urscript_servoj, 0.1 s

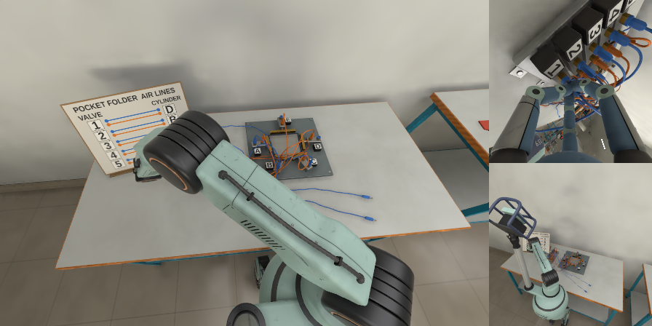R joints -54 60 81 -50 72 145, 425 308 882, 37 -66 -65, 34 -55 76, 1, tips 0 -5 142, 10 3 145, -10 3 145. Torso joints 315. Base. Head -5 60. Camera 35 204 1551, 50 -4 -87, -9 -100 0
servoj([-0.9347, 1.0458, 1.4160, -0.8776, 1.2634, 2.5382])
rq_move(253)
set_thumb([0.000, -0.005, 0.142])
set_index([0.010, 0.003, 0.145])
set_middle([-0.010, 0.003, 0.145])
set_torso([0.315])
set_base([0.000, 0.000, 0.0000])
set_head([-0.0867, 1.0456])

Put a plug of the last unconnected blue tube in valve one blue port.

servoj([-0.9295, 1.0422, 1.4275, -0.8758, 1.2399, 2.5373])
rq_move(255)
set_thumb([0.000, 0.001, 0.138])
set_index([-0.008, -0.005, 0.133])
set_middle([0.008, -0.005, 0.133])
